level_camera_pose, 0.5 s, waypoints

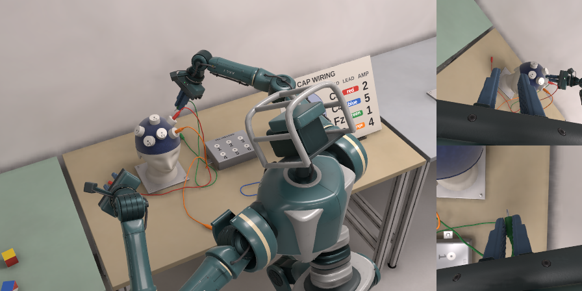R -184 1163 1573, -45 89 -4, -61 -27 75, 11. L -317 983 992, -39 42 82, 58 -58 57, 27. Base. Camera 2116, -2 66 75, 100 3 0
R454791643455589496439473575011 L421746498461542582558442557027 B500500500

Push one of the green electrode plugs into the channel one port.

R462782642458591496418464545000
